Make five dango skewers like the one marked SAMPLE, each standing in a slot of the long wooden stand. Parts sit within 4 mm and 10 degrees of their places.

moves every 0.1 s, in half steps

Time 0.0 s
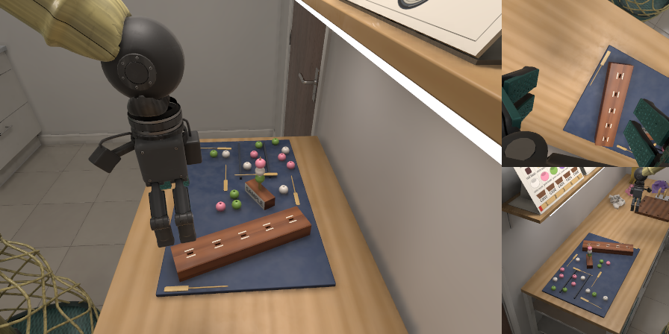C537 R470583333500600500476500597112e376453322

hold
B501500504
B504500515
R501500502 B507500529
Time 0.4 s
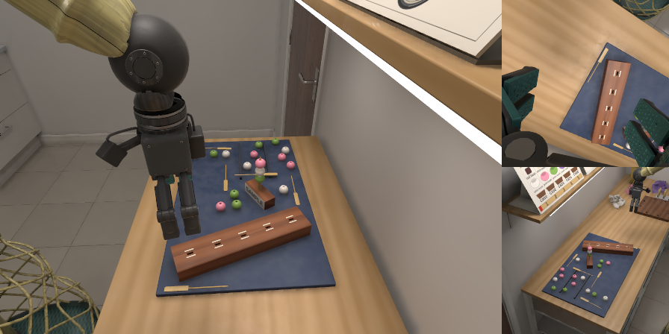C537 R472583338500600500473500596112e377453323

R503502507 B510500543
B512501555
B514501564
R499498503 B516501569
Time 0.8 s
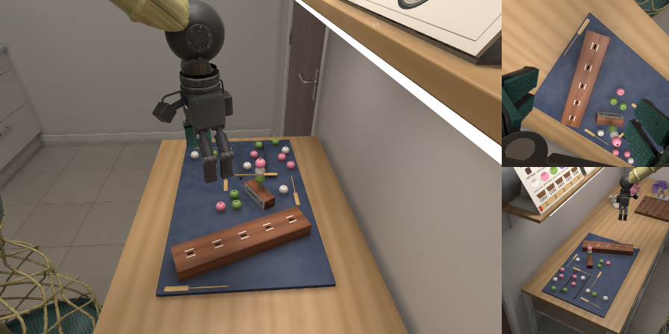C537 R480583372500600500457500590112e388453339

R499498503 B518501573
B517501573
R499500503 B516501569
B515501562
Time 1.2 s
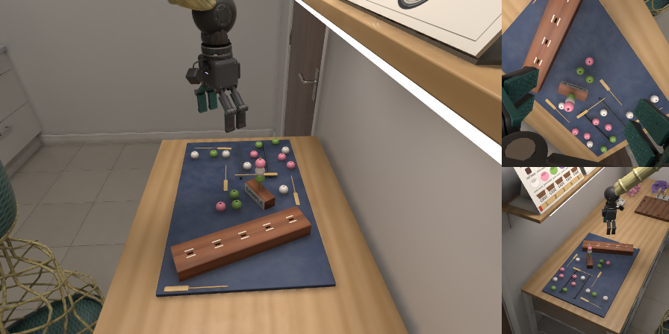C537 R481583415500600499438500579112e398453364

B513501552
B510500540
R500500496 B506500526
R499498494 B503500513
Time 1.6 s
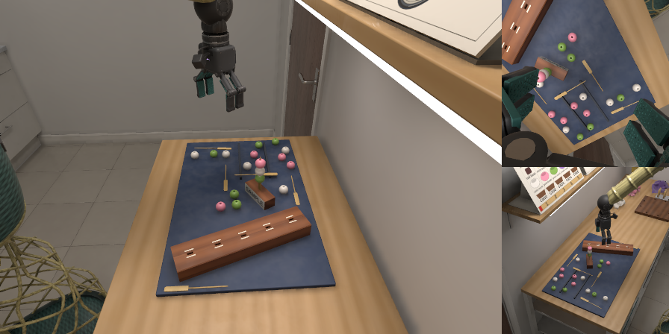C537 R478584436500600499430500572112e402453379

R498498492 B498500510
R500498496 B492500519
R496498502 B486500533
B481499546
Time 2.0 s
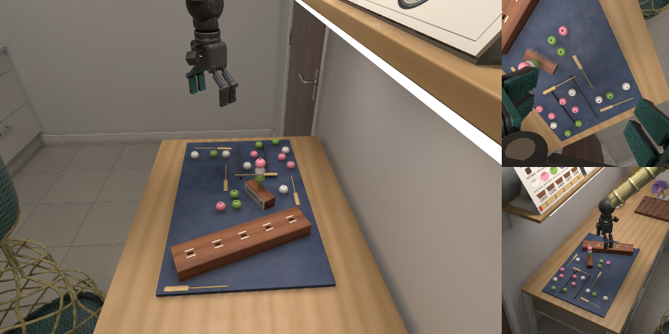C537 R471584445499600500425500567112e399453381

R495498504 B476499557
B473499565
B471498571
R498498501 B470498574
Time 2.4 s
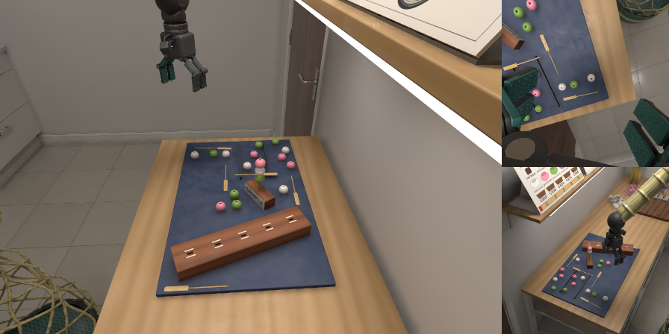C537 R445583468500600500413500550112e389453391

B471498571
B473498565
B476499557
R503502496 B480499546
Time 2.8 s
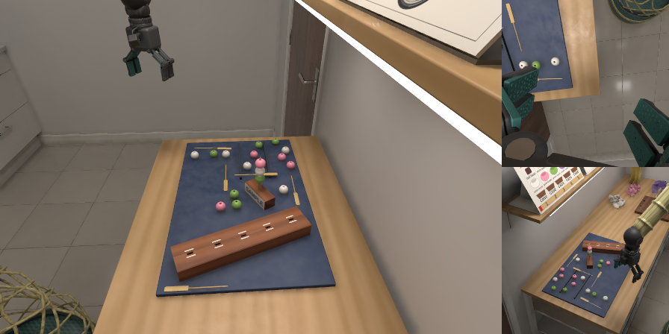C537 R418583484500600499406500533112e376453399

B485500535
B491500520
R503500501
R504500498
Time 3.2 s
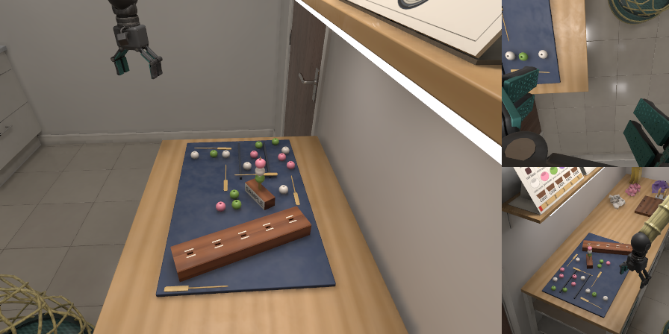C537 R410583487500600500404500528112e371453400

hold
hold
hold
hold
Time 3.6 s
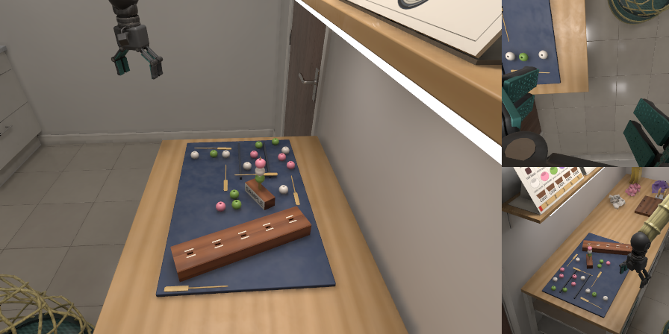C537 R410583487500600500404500528112e372453400

hold
R500502500
R500514500e500514500
R497530499e500532500
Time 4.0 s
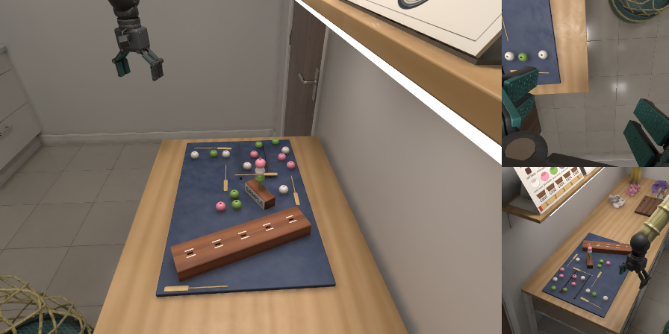C537 R410586487500600500404500528112e372454400

R500544500e500542500
R500550500e502544504
R500548500e502544504
R498544501e501542502
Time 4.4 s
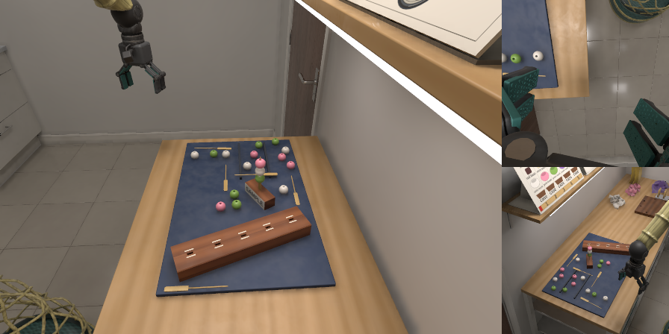C537 R410596487500600500404500528112e372463400

R498538501e499540498
R499526498e497536493
hold
hold
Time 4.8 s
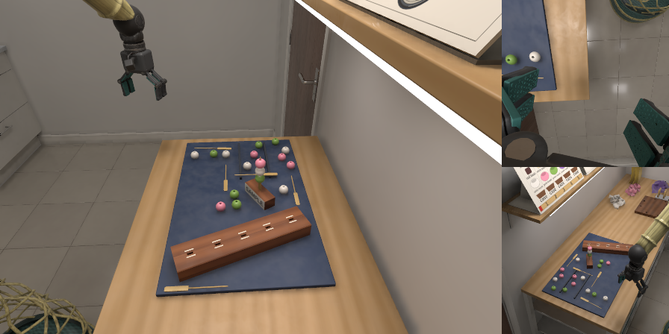C537 R410601487500600500404500528112e372470399

R498498501
hold
hold
R513502494500500500460
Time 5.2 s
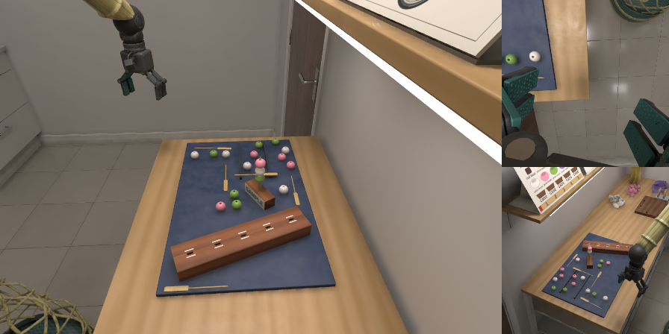C537 R410601487500600500404500528112e372470400

R529504486500504500460
R553508476500512500460
R570510470500520500460
R573508467500530500472
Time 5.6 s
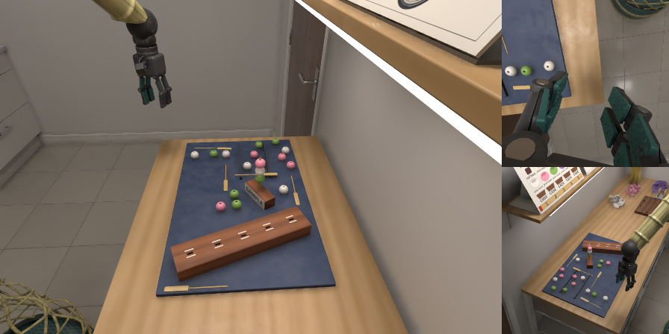C537 R423602482499600500408500539044e377471399

R567506469500536500500
R560504473499538498500
R557504475499538498500
R557502475499538498500
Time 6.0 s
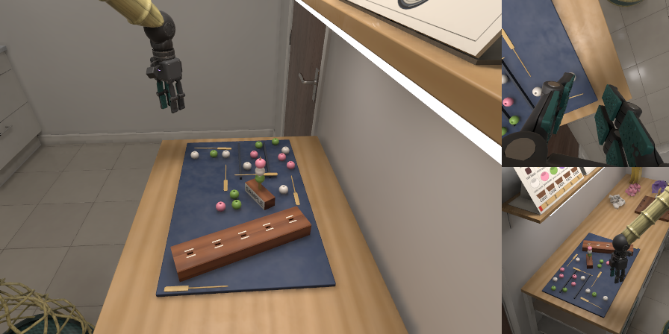C537 R436603476499600500423500563040e379472400

R558502474500538500500
R558502474500538500500
R558502474499538498500
R558502474499538498500
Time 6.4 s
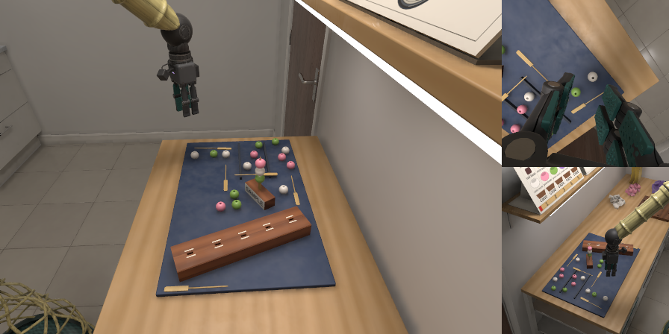C537 R449604470499600500444500583040e381474402

R558500474499538498500
R558500474500538500500
R558502474500538500500
R558504474499538498500
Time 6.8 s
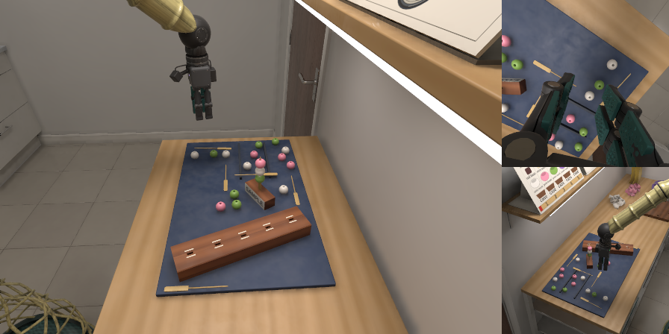C537 R462604464499600500471500596040e385476405

R557502475499538498500
R557502475499538498500
R558502474501538497500
R558504474502538499500
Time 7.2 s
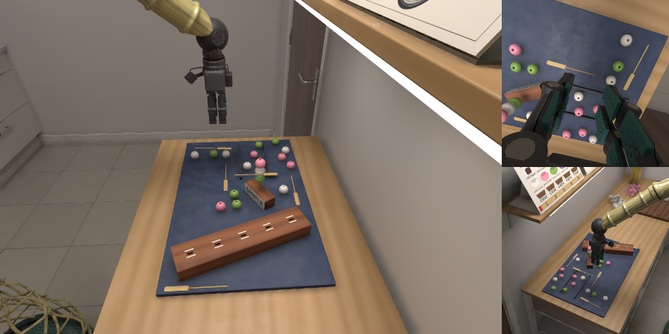C537 R475605459500600500500500600040e388479409

R558504474500538500500
R556504473499538498500
R557506475499538498500
R558506472500538500500
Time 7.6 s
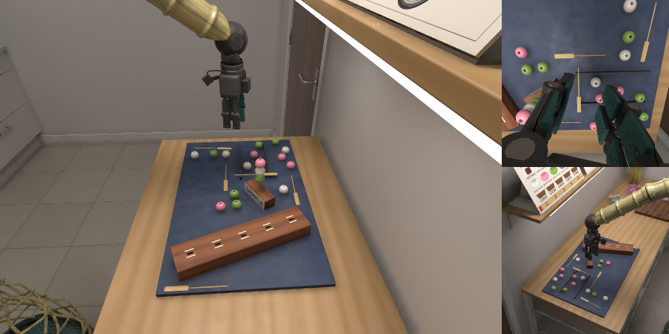C537 R488606453500600500528500596040e394484413

R558506474500538500500
R558508474499538498500
R557510475499538498500
R555510476500538500500
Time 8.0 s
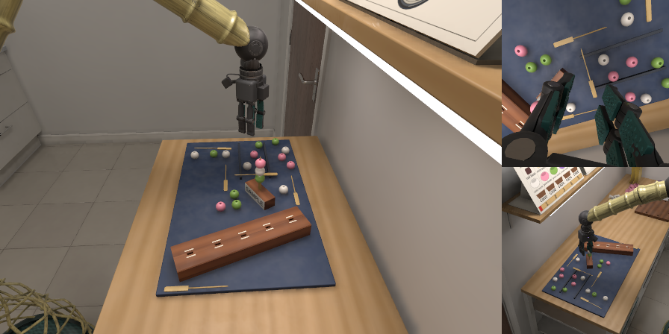C537 R501608448499600500555501584040e401489417

R557512475502538499500
R557514475501538497500
R554516474499538498500
R553518476500538500500
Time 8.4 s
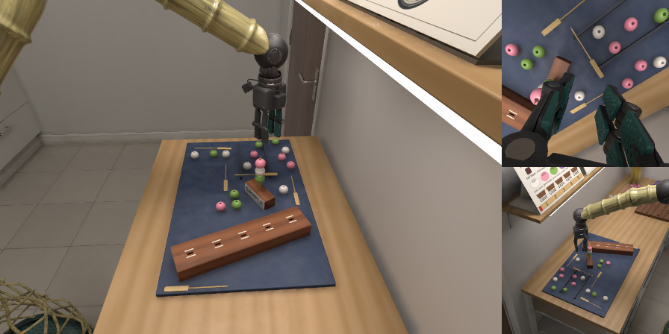C537 R513611442500600500577500564040e409496420

R555522476500538500500
R554526474499538498500
R550530476499538498500
R546534480501538497500
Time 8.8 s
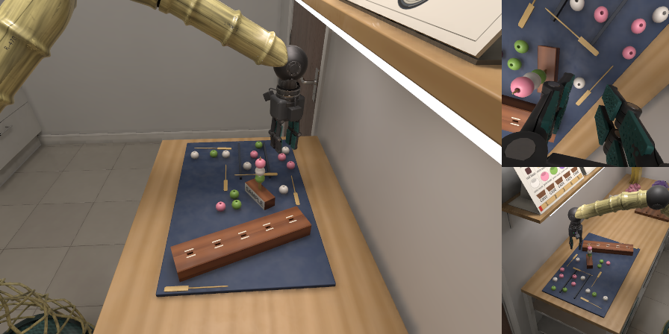C537 R525618437499600500592501540040e417505423

R544538481501538497500
R541546480500538500500
R538556482500538500500
R531570485501532497500e533556517
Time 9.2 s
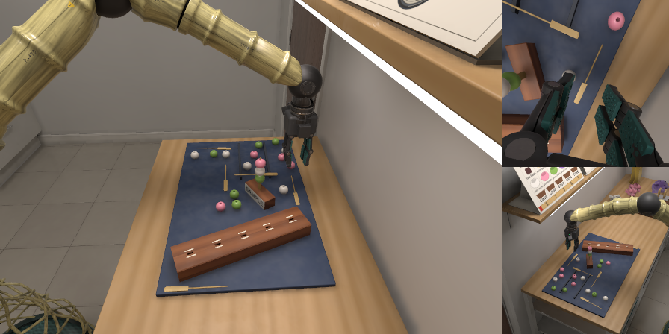C537 R534629433499600500599501512040e426516426

R521576488501522497500
R511562495501512497500
R504538498
R499518498500500500500
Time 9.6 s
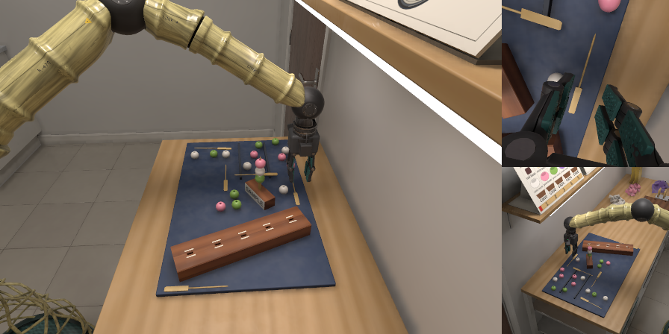C537 R537641432500600500600500504040e431525428

hold
hold
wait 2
R496496500
hold
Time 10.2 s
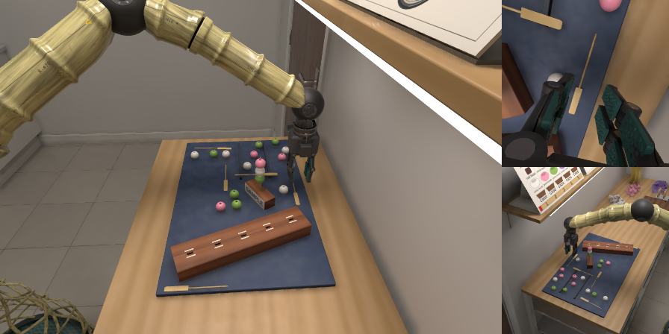C537 R537641432500600500600500504040e432525428

hold
R498496501
hold
hold
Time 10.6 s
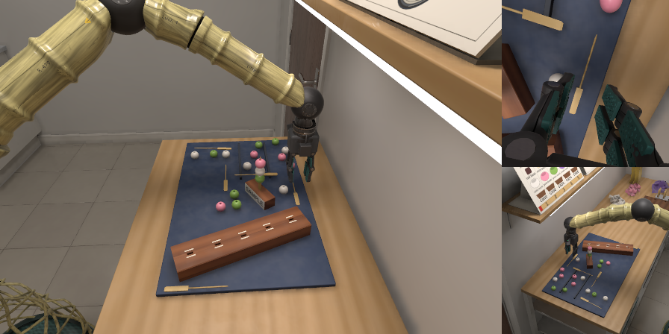C537 R537641432500600500600500504040e431525428

R497506495500500500477
R497516488
R495534480500502500500
R494548478
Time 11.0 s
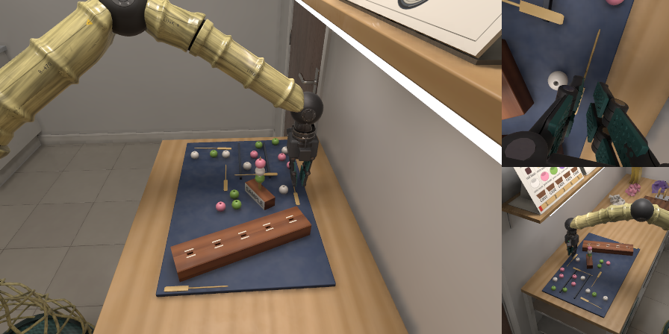C537 R536645430500600500600500504017e433526427

R496558482
R497560488
R497548493
R497530499
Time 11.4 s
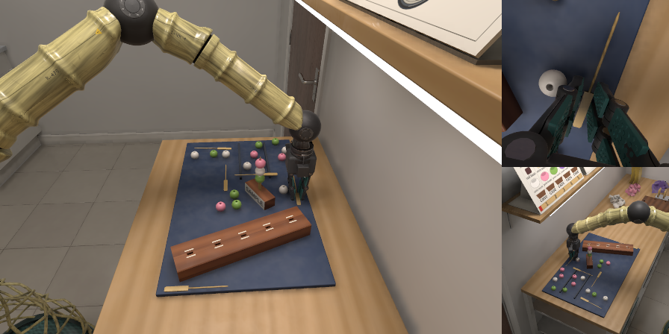C537 R536655427500600500600500503017e436531427

R497532499
R499534498500502500492
R499536498500502500492
R499536498500500500492
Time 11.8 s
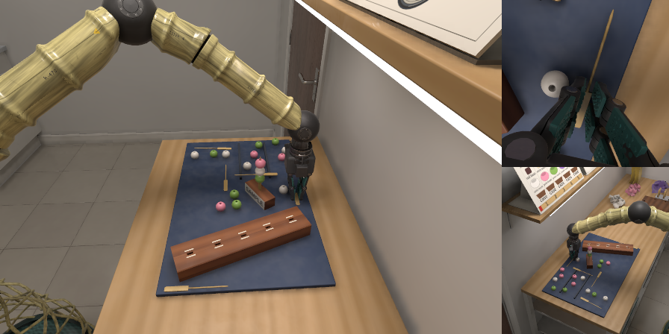C537 R535655427500600500600500503011e436531427

R502536499500500500494
R502536499500500500494
R502536499500500500494
hold
hold
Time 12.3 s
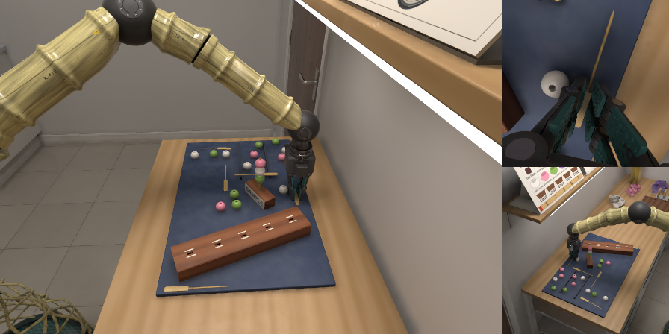C537 R535655427500600500600500503011e436531427

R502504499
R501474497
R498450492505498502500e489464486
R491436486511496504500
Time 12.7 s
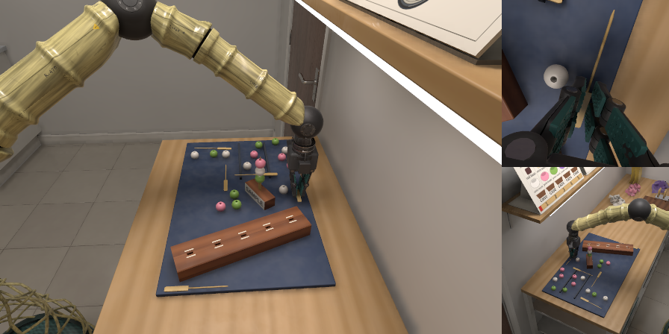C537 R536649426499600503600501504011e435527426

R489446481521494507500
R490460480528492513500
R494472474534492515500
R499480474536492514500
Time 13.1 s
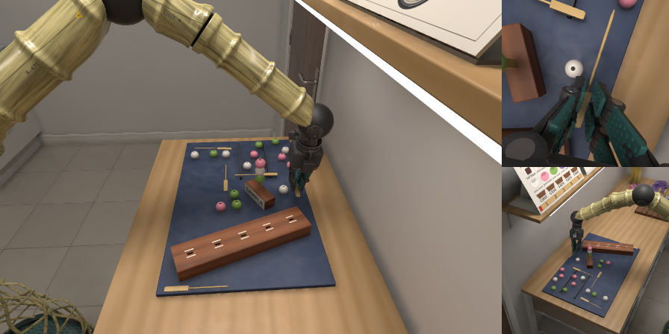C537 R534641421490597523599508510011e440516408

R499484470536492514500
R493480468535492512500
R489478468534492510500
R485478469534492510500
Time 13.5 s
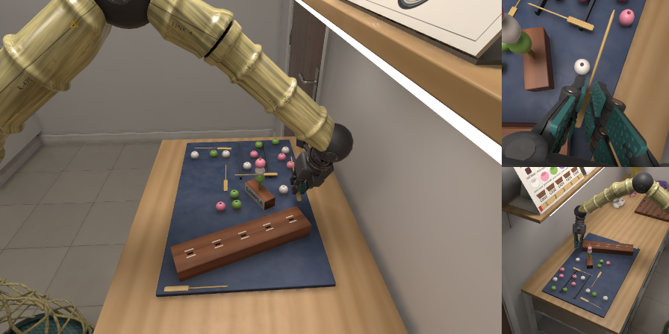C537 R534637414480586546597513519011e449512383

R486480471534492510500
R487482469536492509500
R487484469536492509500
R487486469536494509500e538546424
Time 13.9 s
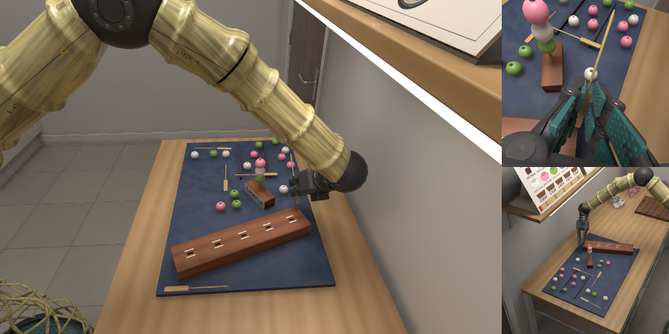C537 R532634407471569566595514528011e454513361

R489488468535494508500e538552450
R487490469535494508500e540558458
R486490467536494509500e541564460
R486488467537494507500e544572463
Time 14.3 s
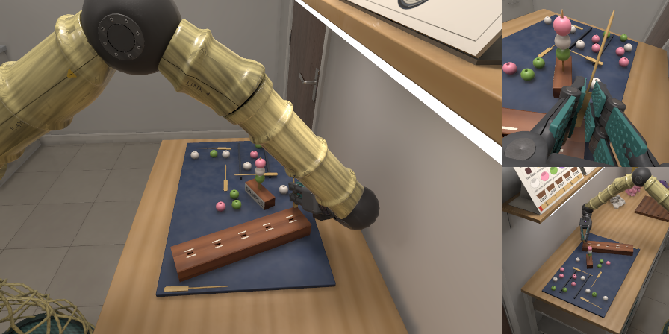C537 R531632400464548580593511535011e458518352

R486490467537496507500e543576466
R486492467537496507500e544582467
R486494467537496507500e547590468
R488496466535496508500e549596467
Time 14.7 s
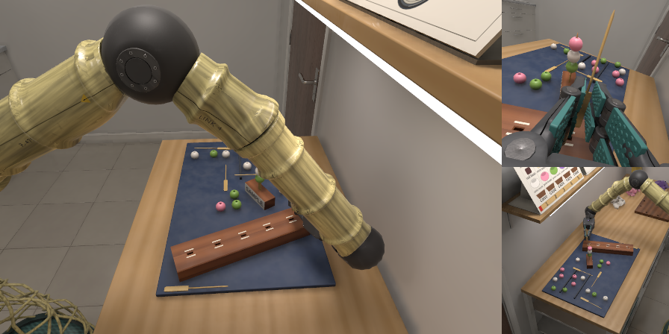C537 R529631392461523589592505539011e462525347

R487498469535498508500e547598468
R487502469531498505500e544598458
R488508470524498504500
R490512474515498504500
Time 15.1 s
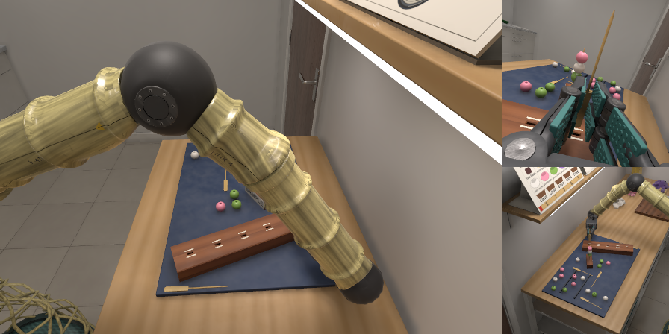C537 R528632384459503591591500541011e466534343

R491514486
R493512499
R493506503
hold
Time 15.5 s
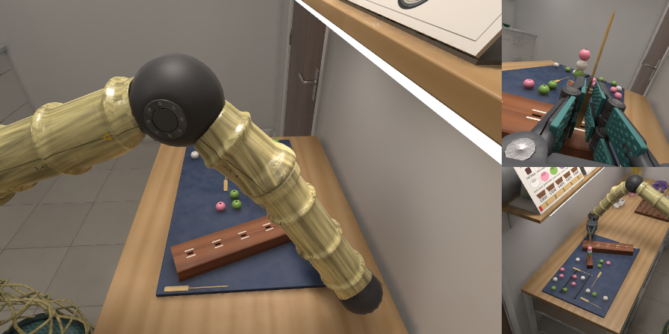C537 R528634383459501591591501541011e467536341

hold
hold
hold
hold
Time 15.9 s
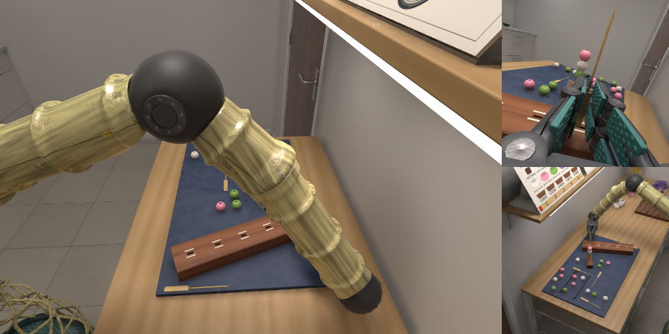C537 R528634383459501591591500541011e466534342

R495500507
R494502510
hold
R496502506
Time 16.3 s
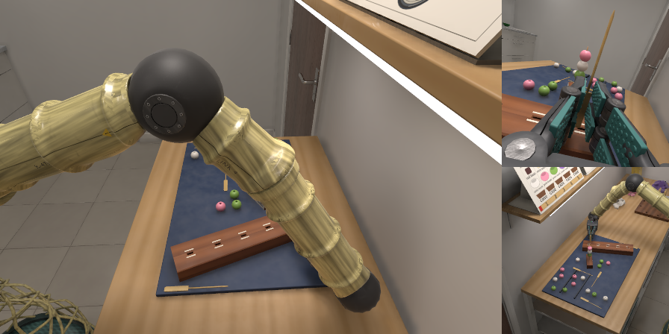C537 R527634384459501591591500541011e466534342

hold
hold
R495488504
R495470504
R496448506
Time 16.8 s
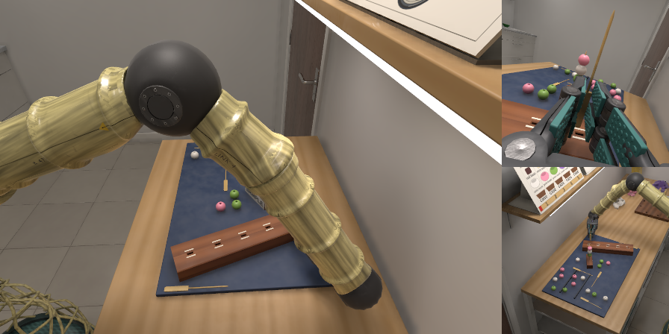C537 R527630383459501591591501541011e465532342

R496432506497500499500
R496430506486500498500
R494438505474500497500
R496446506467500496500
